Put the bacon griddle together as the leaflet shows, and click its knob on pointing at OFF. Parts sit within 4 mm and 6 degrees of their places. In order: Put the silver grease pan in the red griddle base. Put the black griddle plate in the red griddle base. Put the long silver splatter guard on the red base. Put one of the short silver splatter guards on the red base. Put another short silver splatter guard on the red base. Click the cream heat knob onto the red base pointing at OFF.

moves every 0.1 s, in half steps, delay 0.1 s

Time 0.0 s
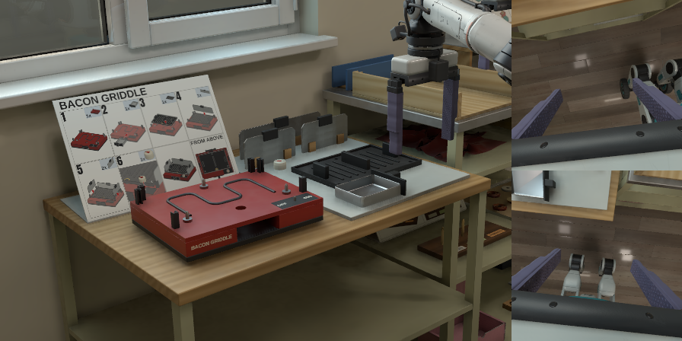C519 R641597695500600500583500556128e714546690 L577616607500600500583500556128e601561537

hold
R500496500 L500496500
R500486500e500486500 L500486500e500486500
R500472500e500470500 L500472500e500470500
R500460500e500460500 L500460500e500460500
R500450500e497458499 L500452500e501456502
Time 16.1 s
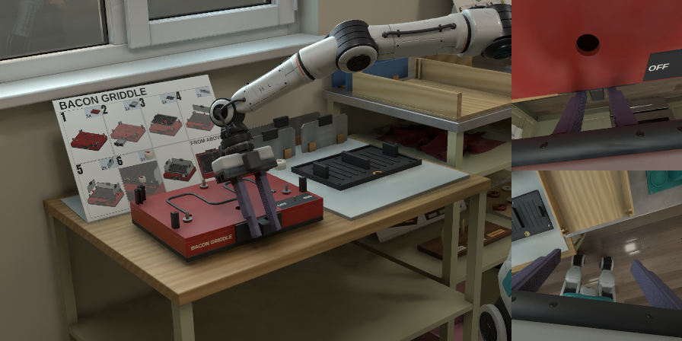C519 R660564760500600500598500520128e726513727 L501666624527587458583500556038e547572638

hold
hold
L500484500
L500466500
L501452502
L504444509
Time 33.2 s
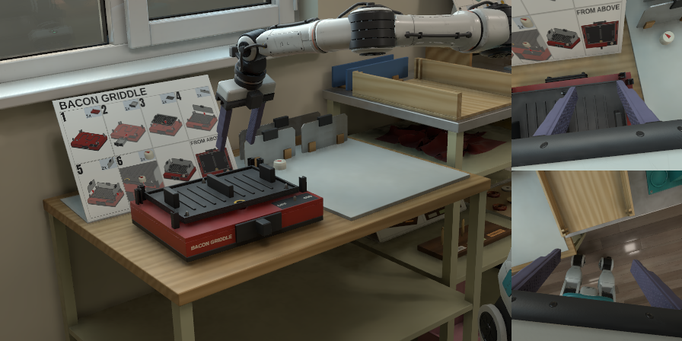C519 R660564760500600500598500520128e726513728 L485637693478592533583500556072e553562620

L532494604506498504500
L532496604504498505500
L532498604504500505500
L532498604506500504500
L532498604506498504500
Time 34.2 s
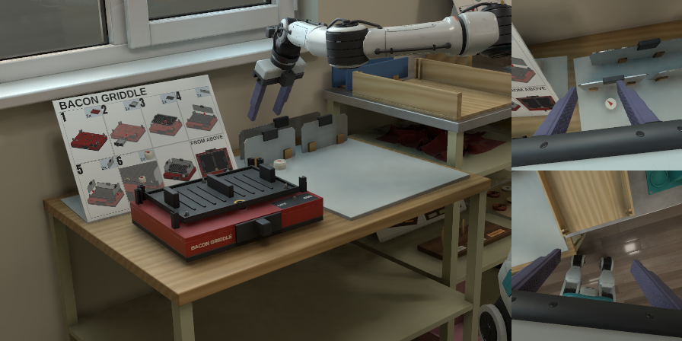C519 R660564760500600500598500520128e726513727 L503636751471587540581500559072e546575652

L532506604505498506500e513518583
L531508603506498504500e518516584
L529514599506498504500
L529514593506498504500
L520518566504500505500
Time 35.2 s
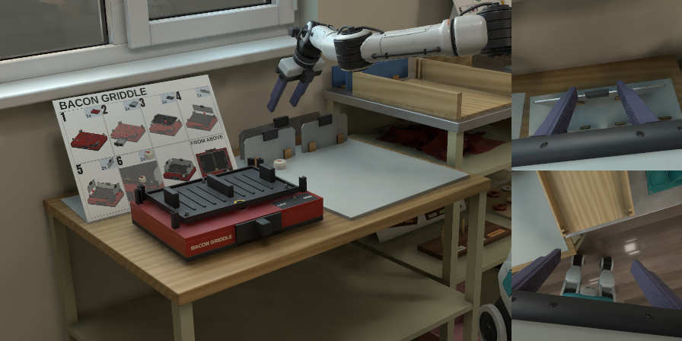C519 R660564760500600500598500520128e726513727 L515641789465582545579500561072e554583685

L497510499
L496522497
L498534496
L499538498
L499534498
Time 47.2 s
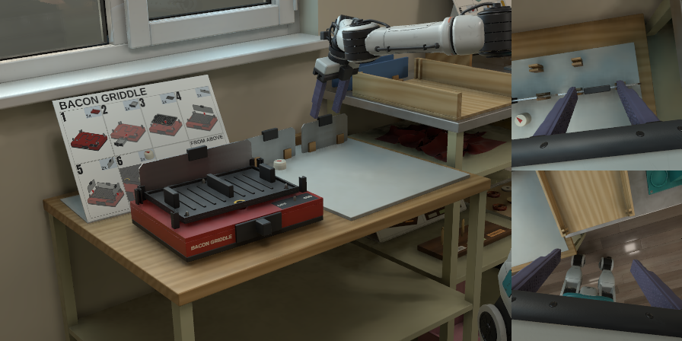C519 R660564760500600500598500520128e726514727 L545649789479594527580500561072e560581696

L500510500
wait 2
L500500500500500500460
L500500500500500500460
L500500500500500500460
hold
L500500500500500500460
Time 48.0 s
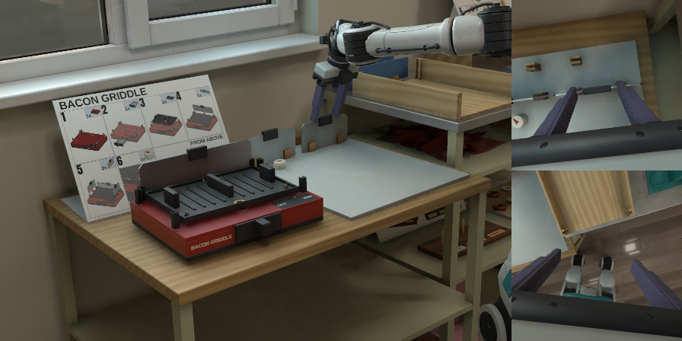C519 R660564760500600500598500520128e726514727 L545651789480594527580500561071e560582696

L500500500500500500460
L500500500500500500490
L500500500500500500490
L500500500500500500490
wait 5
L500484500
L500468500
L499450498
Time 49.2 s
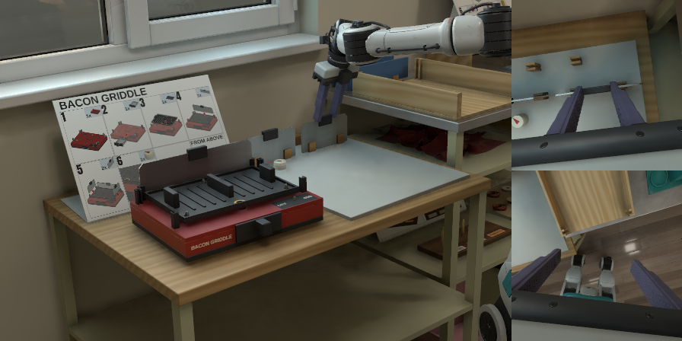C519 R660564760500600500598500520128e726514727 L545650789480594527580500561049e560582696

L498438492500496500500
L489430468500486500500e480466472
L478430440500474500500
L469442415500466500500
L465456404500460500500
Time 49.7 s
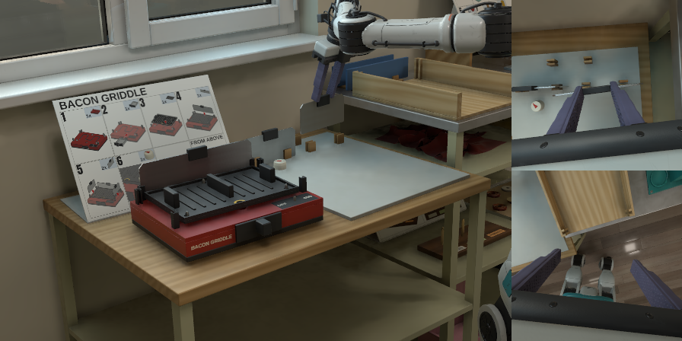C519 R660564760500600500598500520128e726513727 L543633782477594525573500569049e556575690

L463468398497458499500
L464474395497456499500
L463478394499456498500
L464484391499456498500
L464488391497454499500
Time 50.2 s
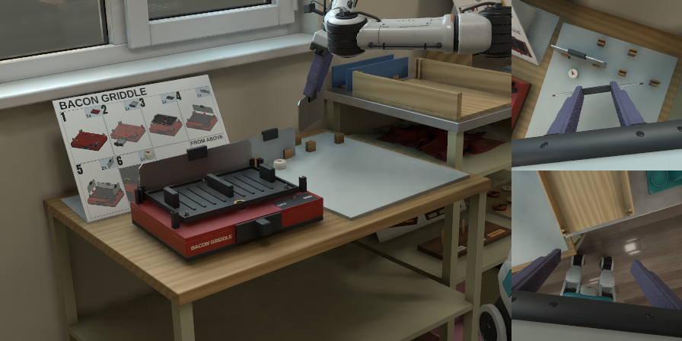C519 R660564760500600500598500520128e726514727 L533624755469594515541499591049e548572671

L465492393498454501500
L464494391498454501500
L464494391499454498500
L465496393499456498500
L466500392497456499500
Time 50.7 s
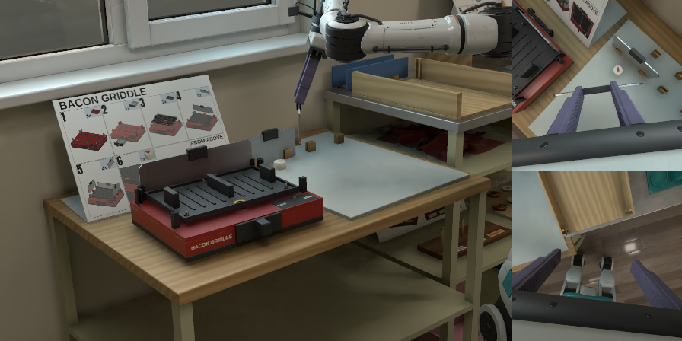C519 R660564760500600500598500520128e726514727 L523621725466594500499499600049e546571651

L466504392498456501500
L467506394500456500500
L469510397500456500500
Re501500502 L471516405498460501500e515500447
L479520432498472501500
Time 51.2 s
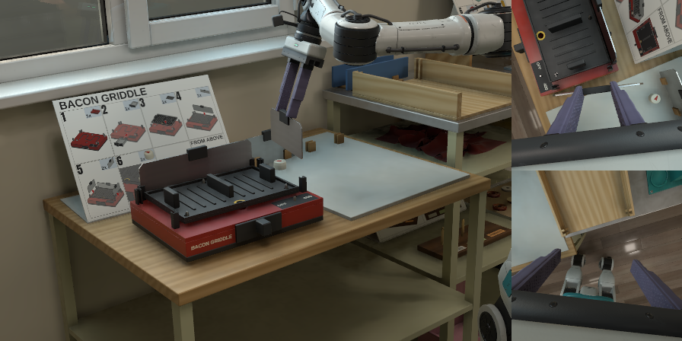C519 R660564760500600500598500520128e726514727 L514623696469594486458499591049e549568632

L488518461500484500500
L496512482
hold
hold
hold
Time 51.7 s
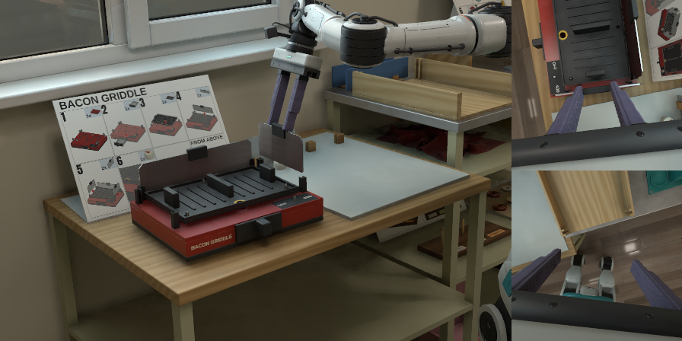C519 R660564760500600500598500520128e726514728 L511626685472594482445500584049e551568626

hold
hold
L498498501
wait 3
L502504499499498498500
L501512497
L501516497
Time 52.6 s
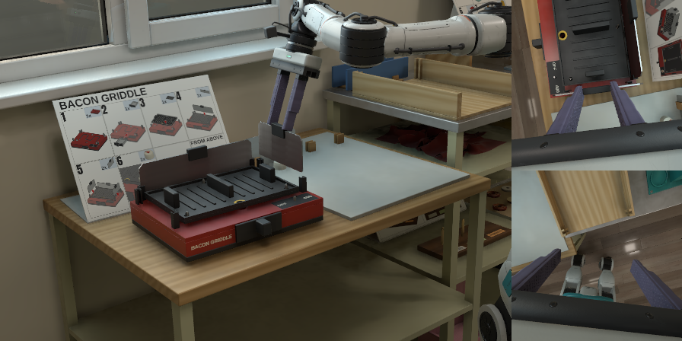C519 R660564760500600500598500520128e726514728 L510627686472594481445500583049e550568626

L501516497
L500512500
L500508500
hold
L502502499
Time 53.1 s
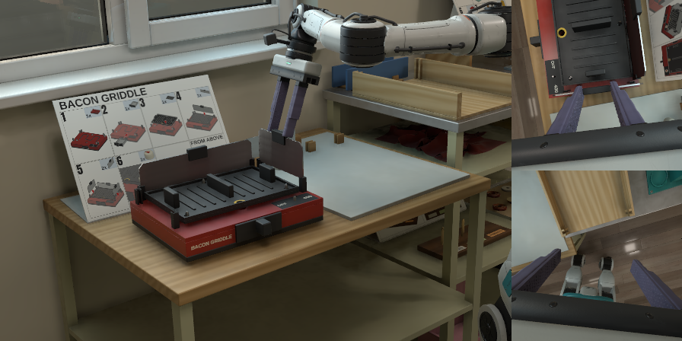C519 R660564760500600500598500520128e726514728 L510631685472594481445500583049e550568626

hold
hold
L500506500
L500516500
L500524500
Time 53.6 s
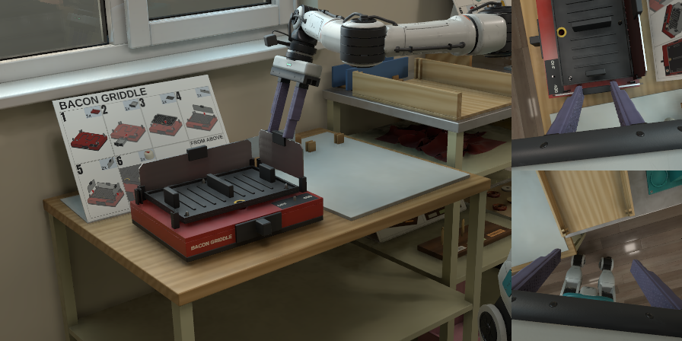C519 R660564760500600500598500520128e726514728 L511631685472594481445501583049e551568626

L501526502
L501520502
L500516500
hold
hold
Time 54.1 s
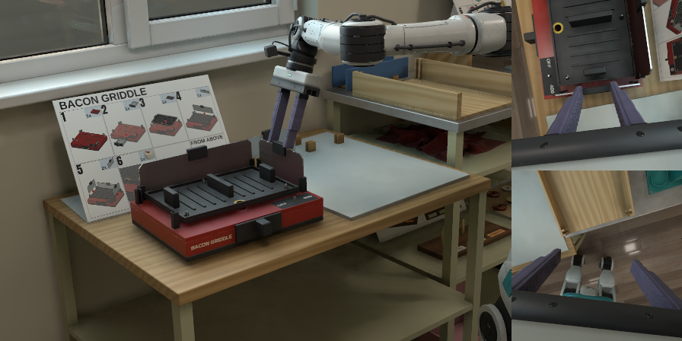C519 R660564760500600500598500520128e726513728 L510638685472594481445500583049e550568626

hold
L502500499500500500523
hold
hold
hold
hold
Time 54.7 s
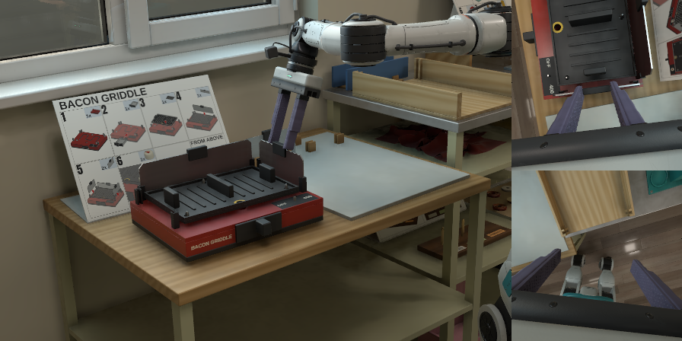C519 R660564760500600500598500520128e726514728 L511638685472594481445500583049e551568626

hold
hold
hold
hold
hold
hold
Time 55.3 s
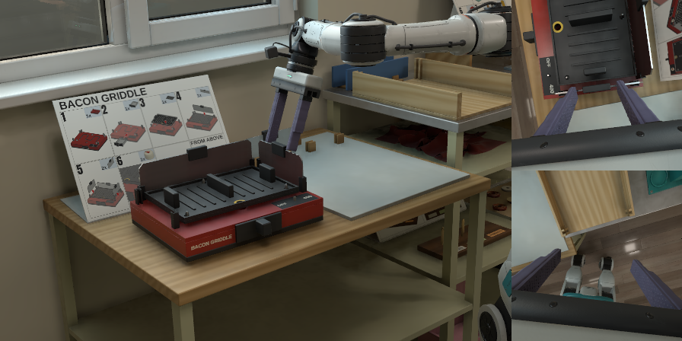C519 R660564760500600500598500520128e726514728 L511638685472594481445500583072e551568626

hold
L498486501
L499470503
L500462509500504500500
L499460521501514497500
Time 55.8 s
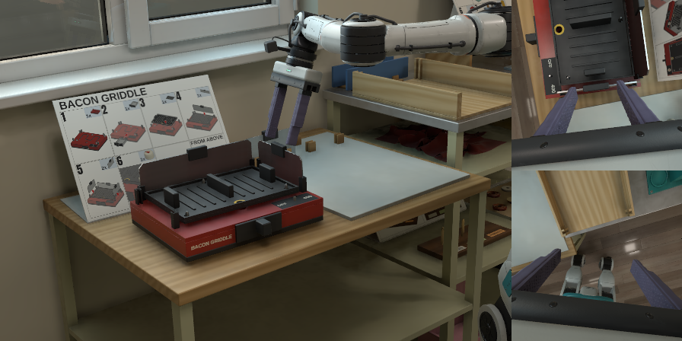C519 R660564760500600500598500520128e726514728 L511632686472594482446500584072e550568626

L496466548503530496500
L494476576505544497500
L493486592508554498500
L494492596509556500500
L494496594509556505500
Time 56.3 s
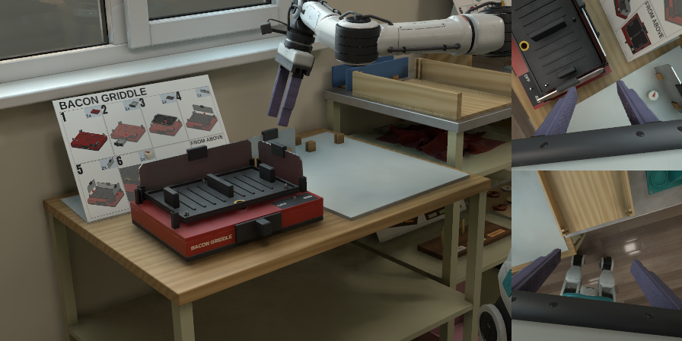C519 R660564760500600500598500520128e726514728 L509626703470595497479497598072e549569632

L494500594508556507500
L493502596507556510500
L493506596508556512500
L494510594507556514500
L493512592507554519500
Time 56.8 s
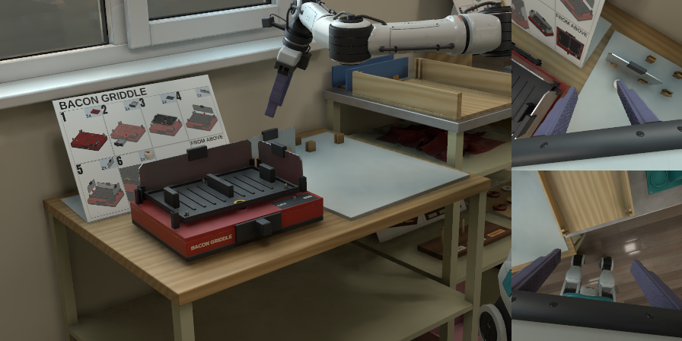C519 R660564760500600500598500520128e726513728 L508627730468592520533491594072e546570642

L494518594508554521500
L494526594508552521500
L495538587506548522500e497508535
L495550573506542522500e499508531
L496546548505526515500
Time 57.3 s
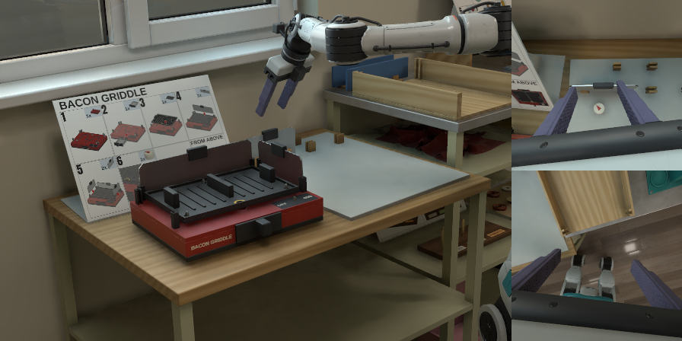C519 R660564760500600500598500520128e726513728 L506635755466584541574497567072e546573653

L499536521503512507500
L498518505
L500506500500500500500
hold
hold
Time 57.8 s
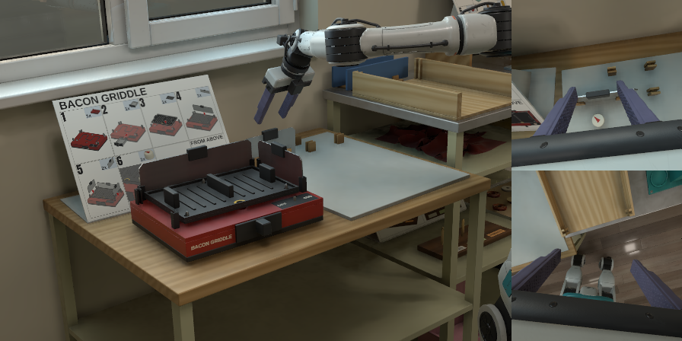C519 R660564760500600500598500520128e726514728 L506641759466582546580500560072e546574656

L499510498
L498522496
L501534497
L501540497500498500500
L499534498
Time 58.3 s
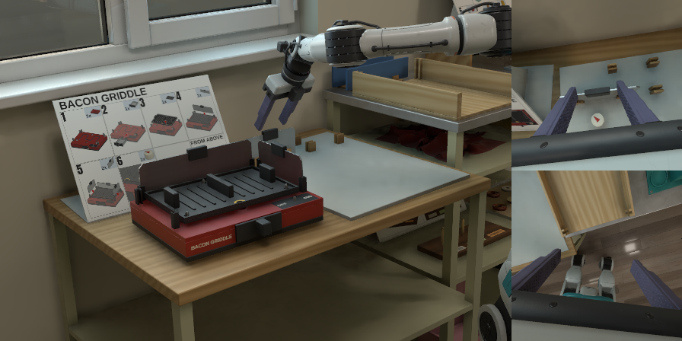C519 R660564760500600500598500520128e726514728 L506647759466582545580500560072e546575656

L499522498
L500512500
hold
L500500500
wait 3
L500500500500500500460
L500500500500500500460
L500500500500500500460
hold
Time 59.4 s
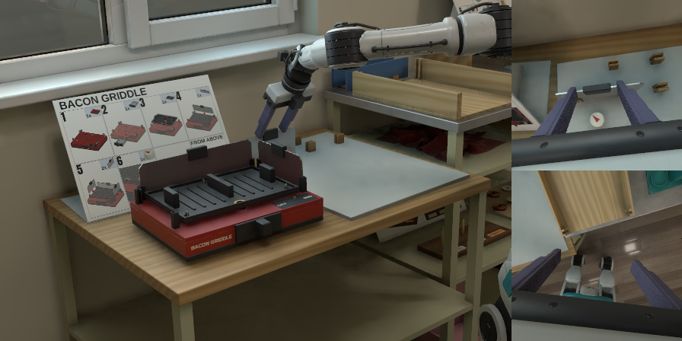C519 R660564760500600500598500520128e726514728 L506651759465582545579500561072e546576657

hold
L500500500500500500460
L500500500500500500490
L500500500500500500490
L500500500500500500490
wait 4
L500484500
L500466500
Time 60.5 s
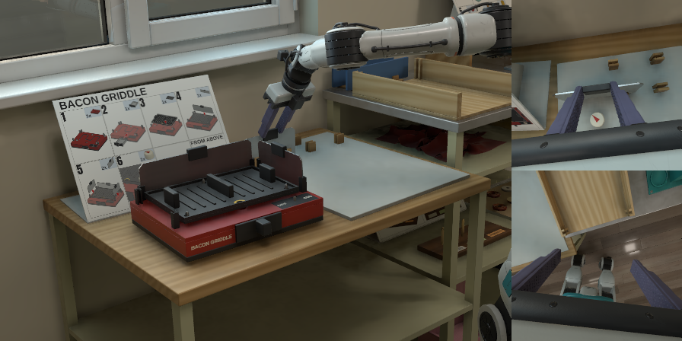C519 R660564760500600500598500520128e726514728 L506651759465582545579500561049e546576657

L500446500
L498434496
L492416488500496500500
L486404476500490500500
L478404457500484500500
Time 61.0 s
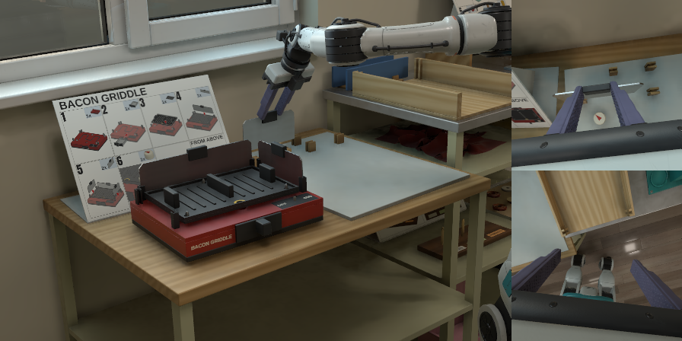C519 R660564760500600500598500520128e726514728 L505635758465582545579500562049e546573654

L471412443501480502500
L462422429501476502500
L459432418500472500500
L457444410500468500500
L455454406500466500500
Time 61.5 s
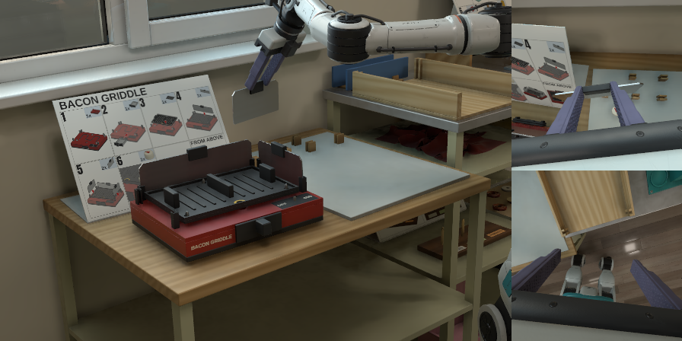C519 R660564760500600500598500520128e726514728 L497612741456582537565500576049e546570644

L454462402500466500500
L454466398500466500500
L455474395500466500500
L455478395500466500500e508504465
L455484395498464501500e507506468
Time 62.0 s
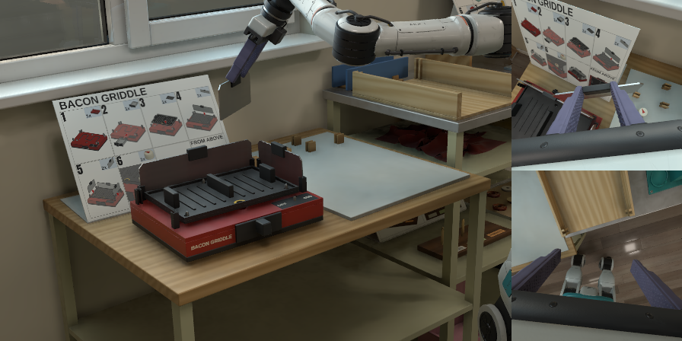C519 R660564760500600500598500520128e726514728 L484602713447582522537500593049e548568633

L457488394498464501500e509504472
L457494394500464500500e510502471
L457500392500464500500e509502473
L456502393500466500500
L457506394498466501500
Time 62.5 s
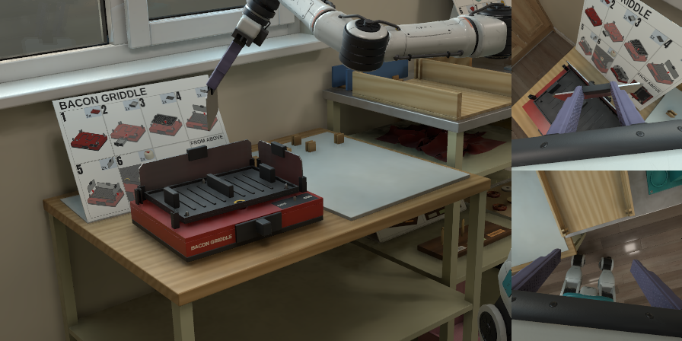C519 R660564760500600500598500520128e726514728 L472599684443582502504500600049e551570624

L457512394498464501500
L456518397500464500500
L456526397500464500500
L454534402498466501500
L450546413499466503500
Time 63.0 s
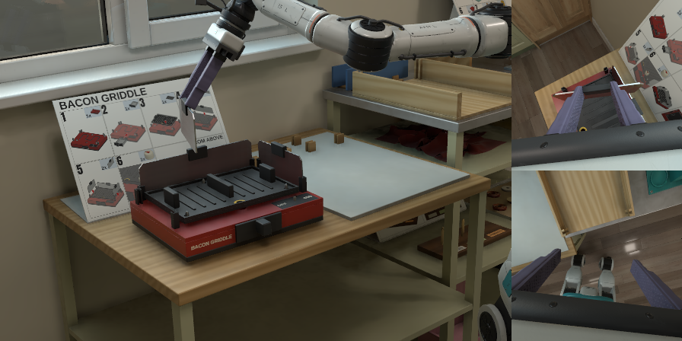C519 R660564760500600500598500520128e726514728 L459604655446583483470500595049e552569621

L447560430499468503500
L447572459498476501500
L451576486500484500500
L463560506499490503500
L478538515
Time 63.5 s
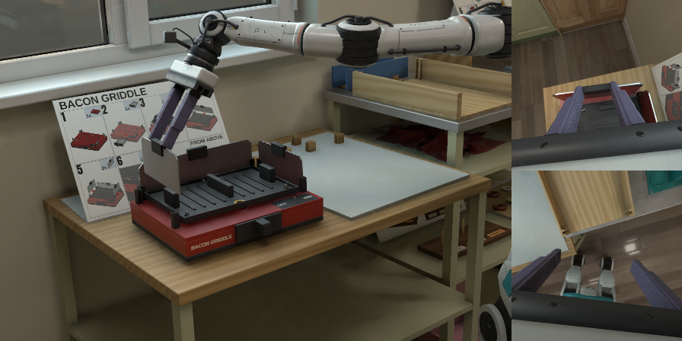C519 R660564760500600500598500520128e726514728 L445621639453583469446500584049e548570634

L491516513
hold
L500500504
hold
hold
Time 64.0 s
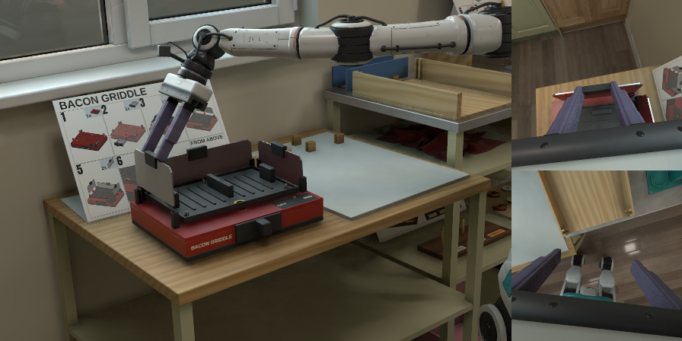C519 R660564760500600500598500520128e726514728 L442626641452582468445500583049e547570640

hold
L501504497502500499500
L500512496
L499516494
L499516498
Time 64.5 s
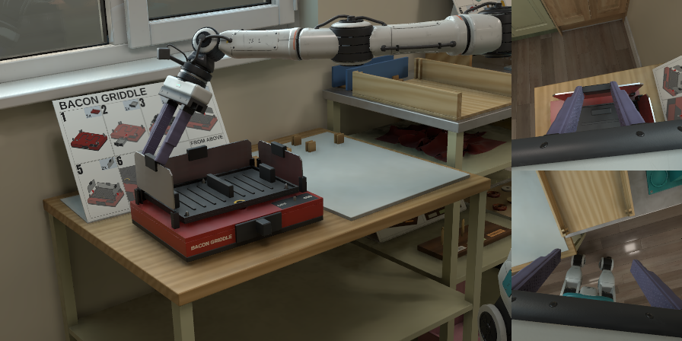C519 R660564760500600500598500520128e726514728 L442629640452582469445500583049e547571640

L501512502
L501510502
hold
hold
hold
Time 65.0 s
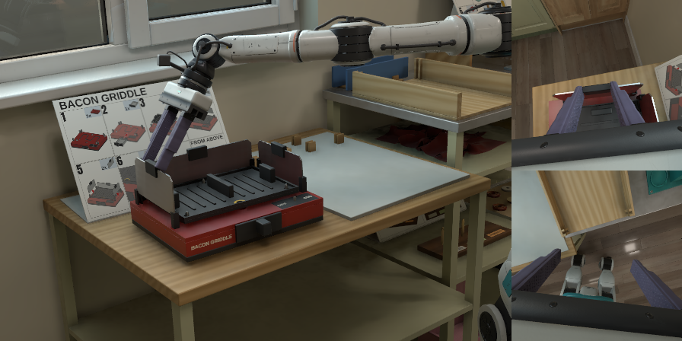C519 R660564760500600500598500520128e726514728 L442631640452582469445500583049e547571641

L500508500
L500516500
L500522500
L500524500
L503522501
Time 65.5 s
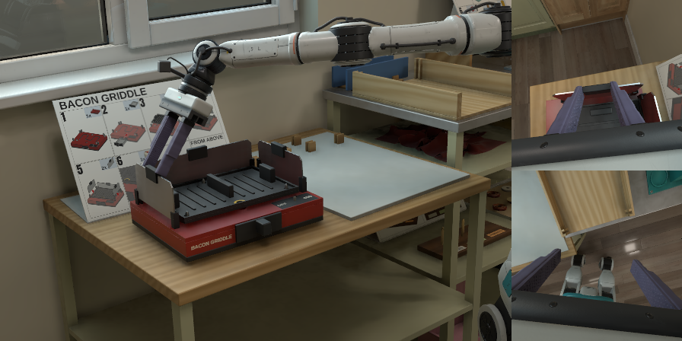C519 R660564760500600500598500520128e726514728 L442635640452582469445500583049e547571641

L503516501
L500508500
hold
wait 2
L500502500500500500516
hold
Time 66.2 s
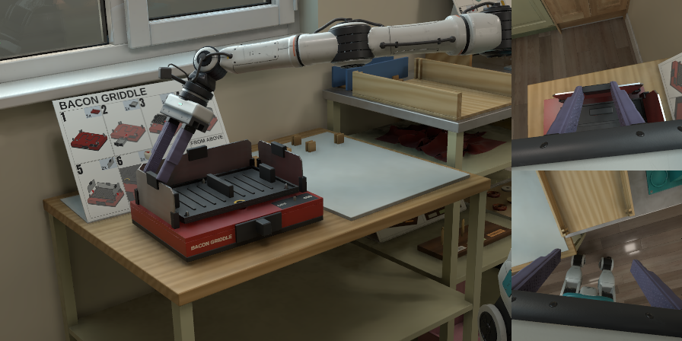C519 R660564760500600500598500520128e726514728 L443638640452582468445500583049e546572642

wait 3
L500500500
hold
hold
L500484500
L501468502499502498500
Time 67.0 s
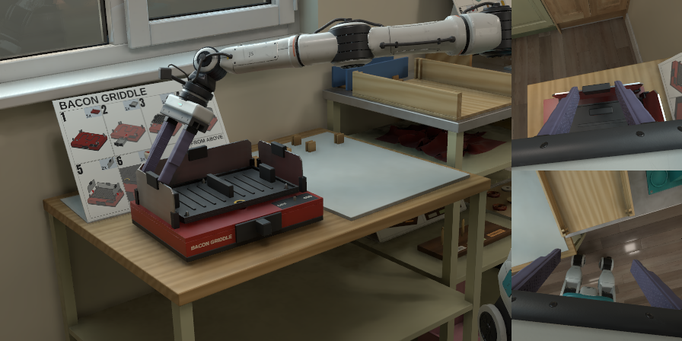C519 R660564760500600500598500520128e726514728 L442638640452582469445500583065e547572642

L508456512498506496500
L516450525496514491500
L533456551493528481500
L550470578490544474500
L556482591490552474500
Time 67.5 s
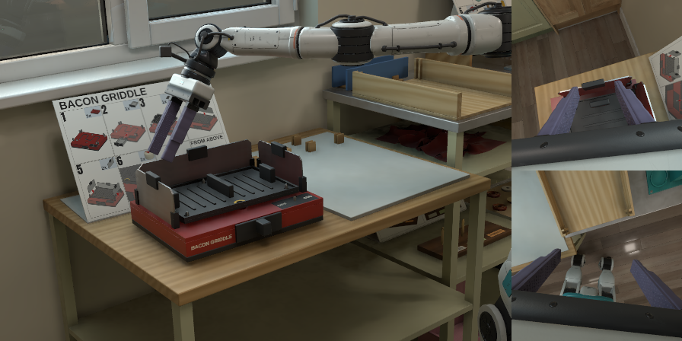C519 R660564760500600500598500520128e726514728 L447627646456585472456506589065e547570639

L559488592490552474500
L559494592492554473500
L561500595493556472500
L560504593495556476500
L560504593496556478500
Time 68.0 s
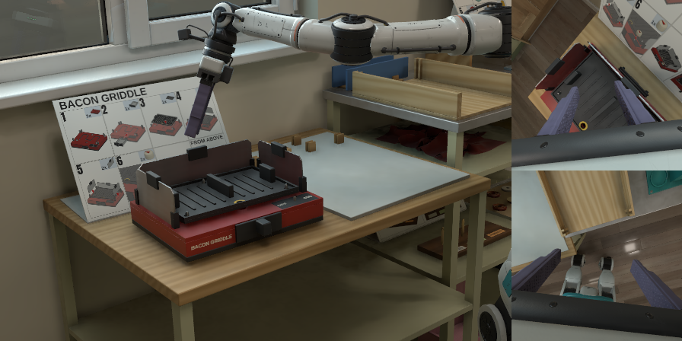C519 R660564760500600500598500520128e726514728 L463624671466593484508519598065e547570640

L559508592497558479500
L560510593500558480500
L559512592503558483500
L559514592504558485500
Re501500502 L559518592504558485500e499496529
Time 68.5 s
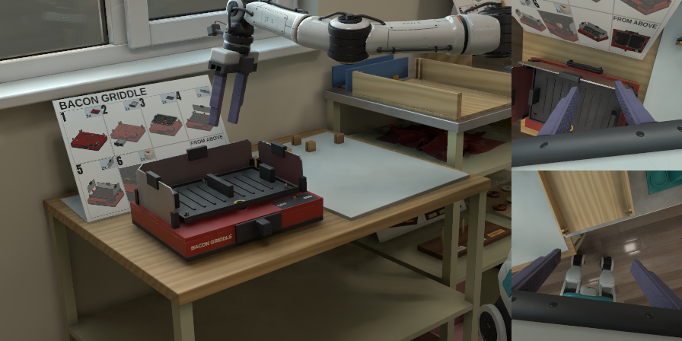C519 R660564760500600500598500520128e726514728 L479626697479598498561515578065e546570646

L560522593505558487500
L557524592508558489500
L558532590509558491500
L558538590510558493500
L557544588513558494500
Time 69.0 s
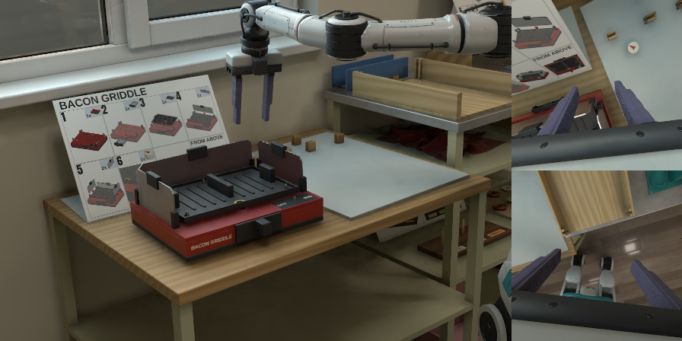C519 R660564760500600500598500520128e726514728 L495632722492599511594504533065e546570655

L553554583514554496500
L548564577513548498500
L541576563511538499500
L529582546511530499500
L515566526507516501500
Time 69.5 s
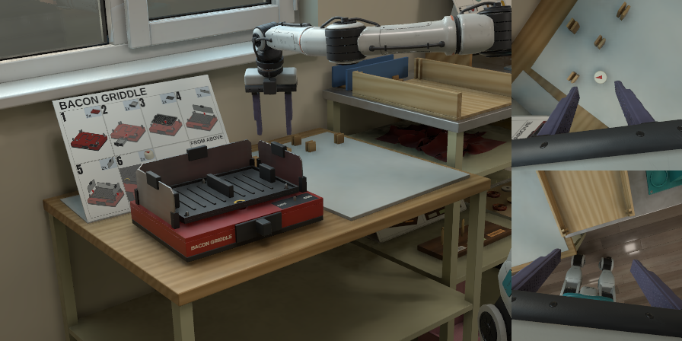C519 R660564760500600500598500520128e726514728 L510649744504597522599499485065e547576666

L505544511503506501500
L501520502
L500506500
hold
hold
L499510498500500500493
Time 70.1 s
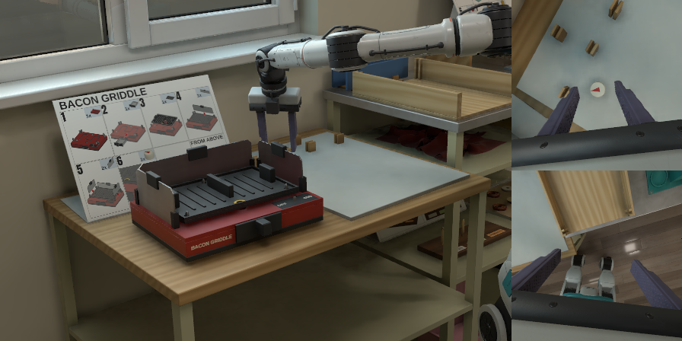C519 R660564760500600500598500520128e726514728 L512660748506597525597500477065e548580669

L499524498500498500500
L502538499e503506505
L502544499
L499536498
L499526498
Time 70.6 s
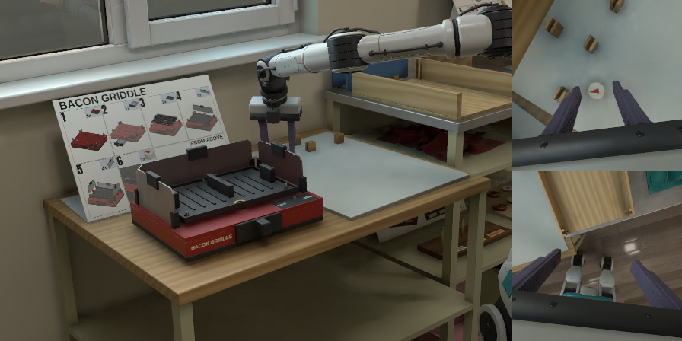C519 R660564760500600500598500520128e726514728 L512667747506597525598500478058e549582670

L500512500
L500504500
hold
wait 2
L500500500502500499460
L500500500502498499460
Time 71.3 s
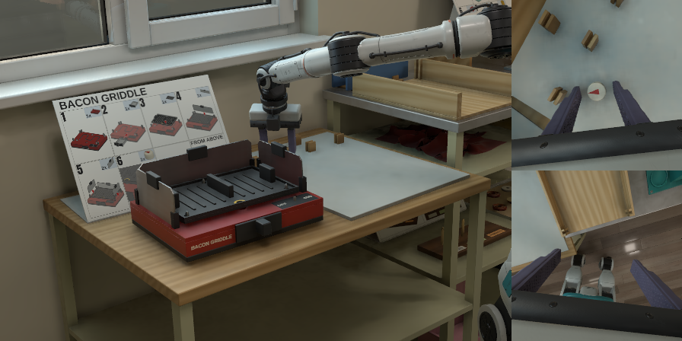C519 R660564760500600500598500520128e726514728 L512670747505597525598500478058e549583671

L500500500500500500460
L500500500500500500460
L500500500500500500490
L500500500500500500490
L500500500500500500490
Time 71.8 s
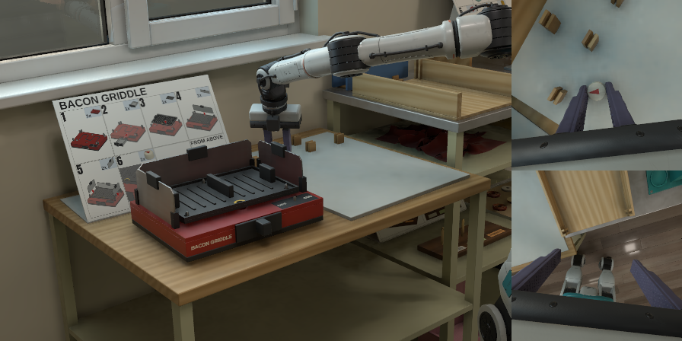C519 R660564760500600500598500520128e726514728 L512670747506596526598500479033e549583671

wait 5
L500484500
L500466500
L500440496
L501418488500498500500
L501408475500494500500
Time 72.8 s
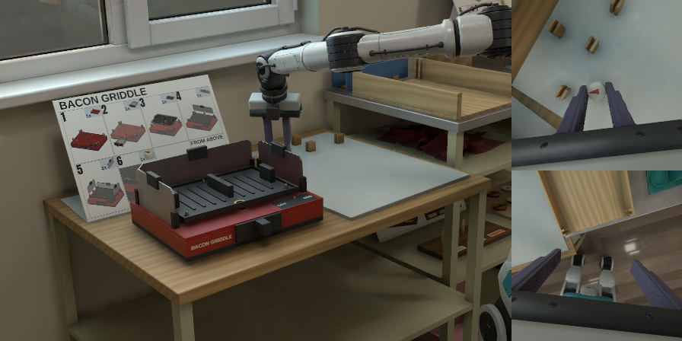C519 R660564760500600500598500520128e726514728 L512661746505596526598500479033e548580668

L503406463499490498500
L504412447499486498500
L504420434499484498500
L505430422499482498500
L506440415499480498500
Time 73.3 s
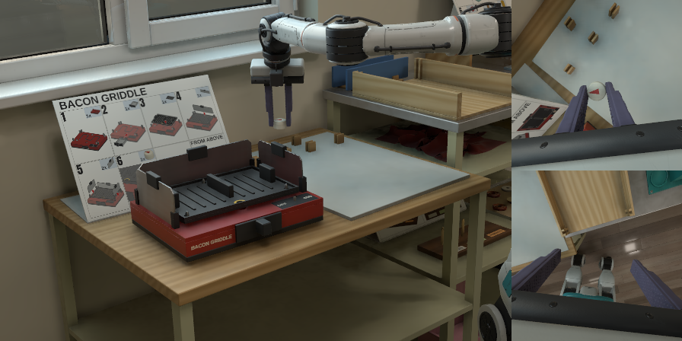C519 R660564760500600500598500520128e726514728 L512636733502596526600501491033e546572651

L507452408499478498500
L506462402499476498500
L506472400499476498500e526494410
L507480397499476498500
L508490395499474498500
